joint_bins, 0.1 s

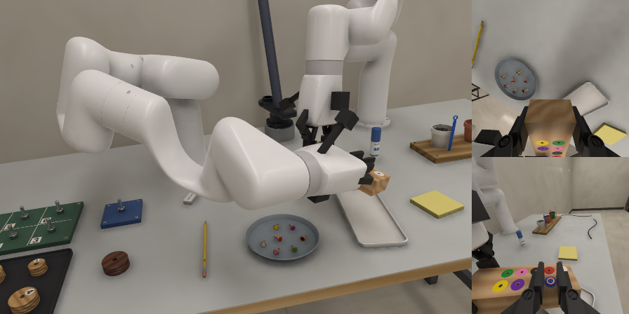R joints -60 73 74 112 9 55 -98, 533 -115 161, -25 94 -22, 96 22 -14, 18. L joints 20 20 35 112 -21 39 -93, 416 -125 153, 17 -16 -97, -34 92 -21, 56. Camera 1022 -535 482, -85 31 -43, 37 92 -8

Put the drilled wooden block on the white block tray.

125 126 130 124 128 135 130 51 126 128 129 129 127 129 121 97
